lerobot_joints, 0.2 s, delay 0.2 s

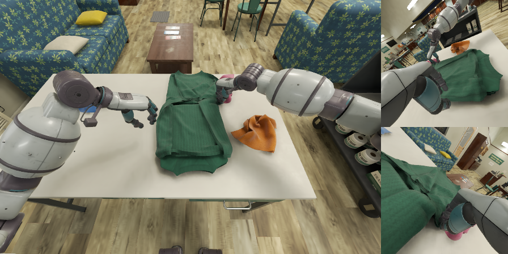R joints 86 47 -79 94 54 -46 27, 797 -168 822, 2 1 -100, 89 46 2, 0, tips 20 48 154, 31 63 155, 6 64 154. L joints 39 43 -13 128 69 -81 -18, 551 178 941, 4 -8 -100, -49 87 -9, 23, tips 21 -36 153, 30 -79 154, 6 -79 154. Torso joints 472. Base. Head 0 55. Camera 192 0 1421, 57 0 -82, 0 -100 0
{"right_j1.pos": 85.9, "right_j2.pos": 46.9, "right_j3.pos": -79.0, "right_j4.pos": 94.2, "right_j5.pos": 53.7, "right_j6.pos": -46.3, "right_j7.pos": 27.2, "right_grip.pos": 0, "right_thumb_x.pos": 20.3, "right_thumb_y.pos": 48.3, "right_thumb_z.pos": 154.1, "right_index_x.pos": 31.2, "right_index_y.pos": 62.9, "right_index_z.pos": 155.1, "right_middle_x.pos": 6.2, "right_middle_y.pos": 64.0, "right_middle_z.pos": 154.2, "left_j1.pos": 38.7, "left_j2.pos": 43.1, "left_j3.pos": -12.9, "left_j4.pos": 128.2, "left_j5.pos": 68.5, "left_j6.pos": -81.2, "left_j7.pos": -17.5, "left_grip.pos": 19, "left_thumb_x.pos": 21.1, "left_thumb_y.pos": -36.4, "left_thumb_z.pos": 153.1, "left_index_x.pos": 29.9, "left_index_y.pos": -79.4, "left_index_z.pos": 154.2, "left_middle_x.pos": 5.9, "left_middle_y.pos": -79.4, "left_middle_z.pos": 154.5, "t1.pos": 471.6, "forward.pos": 0.0, "left.pos": 0.0, "turn_left.pos": 0.0, "pan.pos": 0.0, "tilt.pos": 55.0}

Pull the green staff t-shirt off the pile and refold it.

{"right_j1.pos": 86.6, "right_j2.pos": 47.3, "right_j3.pos": -78.5, "right_j4.pos": 95.0, "right_j5.pos": 54.5, "right_j6.pos": -47.5, "right_j7.pos": 27.1, "right_grip.pos": 0, "right_thumb_x.pos": 23.4, "right_thumb_y.pos": 69.0, "right_thumb_z.pos": 147.1, "right_index_x.pos": 28.8, "right_index_y.pos": 51.7, "right_index_z.pos": 150.4, "right_middle_x.pos": 6.2, "right_middle_y.pos": 58.3, "right_middle_z.pos": 151.4, "left_j1.pos": 38.7, "left_j2.pos": 43.1, "left_j3.pos": -12.8, "left_j4.pos": 128.3, "left_j5.pos": 68.6, "left_j6.pos": -81.2, "left_j7.pos": -17.5, "left_grip.pos": 19, "left_thumb_x.pos": 21.0, "left_thumb_y.pos": -36.5, "left_thumb_z.pos": 153.1, "left_index_x.pos": 29.7, "left_index_y.pos": -79.8, "left_index_z.pos": 154.3, "left_middle_x.pos": 5.9, "left_middle_y.pos": -79.8, "left_middle_z.pos": 154.5, "t1.pos": 471.5, "forward.pos": 0.1, "left.pos": 0.0, "turn_left.pos": 0.0, "pan.pos": 0.0, "tilt.pos": 54.9}
